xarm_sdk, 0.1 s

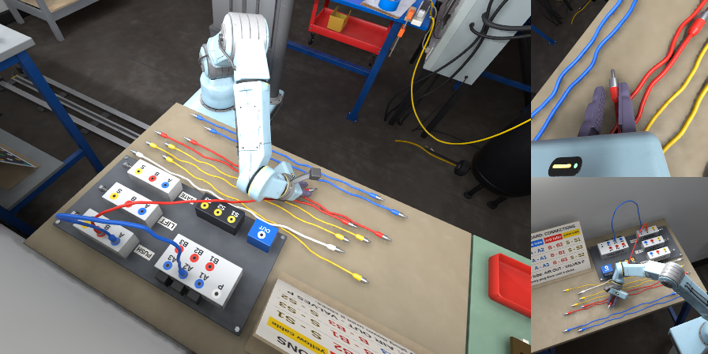R 395 489 14, -54 59 -60, 74 68 1, 20. Camera 833 500 665, -54 -17 -82, -43 90 9
arm.set_servo_cartesian([394.8, 488.5, 13.9, 179.4, -53.4, 133.1])
arm.set_gripper_position(237)

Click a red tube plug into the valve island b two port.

arm.set_servo_cartesian([395.8, 488.4, 11.0, 179.0, -53.0, 134.0])
arm.set_gripper_position(84)
